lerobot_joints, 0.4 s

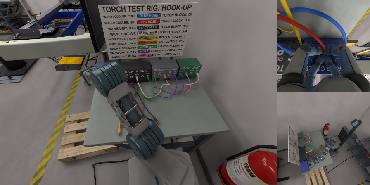R joints -44 6 35 93 26 14 -22, 708 348 86, 68 0 -73, 52 71 48, 9, tips 0 -19 156, 18 0 155, 0 9 150, -8 0 150. Torso joints 578. Base. Head -6 49. Camera 16 155 688, 66 -7 -75, -10 -100 0
{"j1.pos": -43.8, "j2.pos": 5.8, "j3.pos": 35.3, "j4.pos": 93.2, "j5.pos": 25.7, "j6.pos": 14.1, "j7.pos": -22.0, "grip.pos": 6, "thumb_x.pos": 0.0, "thumb_y.pos": -19.0, "thumb_z.pos": 155.5, "index_x.pos": 18.1, "index_y.pos": 0.0, "index_z.pos": 154.8, "middle_x.pos": 0.0, "middle_y.pos": 8.9, "middle_z.pos": 150.3, "ring_x.pos": -7.9, "ring_y.pos": 0.0, "ring_z.pos": 150.2, "t1.pos": 577.9, "forward.pos": 0.0, "left.pos": 0.0, "turn_left.pos": 0.0, "pan.pos": -5.7, "tilt.pos": 48.6}

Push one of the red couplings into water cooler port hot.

{"j1.pos": -44.2, "j2.pos": 5.9, "j3.pos": 34.2, "j4.pos": 95.2, "j5.pos": 26.1, "j6.pos": 12.5, "j7.pos": -21.2, "grip.pos": 7, "thumb_x.pos": 0.0, "thumb_y.pos": -21.2, "thumb_z.pos": 155.6, "index_x.pos": 20.3, "index_y.pos": 0.0, "index_z.pos": 154.9, "middle_x.pos": 0.0, "middle_y.pos": 11.1, "middle_z.pos": 150.4, "ring_x.pos": -10.1, "ring_y.pos": 0.0, "ring_z.pos": 150.3, "t1.pos": 577.9, "forward.pos": 0.1, "left.pos": 0.0, "turn_left.pos": 0.0, "pan.pos": -5.8, "tilt.pos": 48.6}
